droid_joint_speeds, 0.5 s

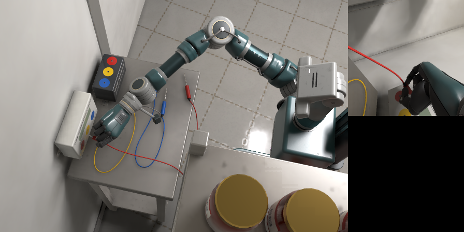R joints 110 15 -112 76 -132 -7 -151, 685 190 125, 64 47 -60, -6 81 58, 2, tips 18 35 106, 18 57 108, 6 45 62, -10 44 55, -22 42 50. Torso joints 518. Base. Camera 392 529 1211, 6 -41 -91, -98 -22 3

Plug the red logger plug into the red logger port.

[0.00, 0.00, -0.01, -0.01, 0.00, -0.01, 0.00, 1.00, 0.000, 0.000, 0.000, 0.000, 0.000, 0.000, 0.000, 0.000, 0.000, 0.000, 0.000, 0.002, 0.000, 0.000, 0.000, 0.000, 0.000, 0.000, 0.000]
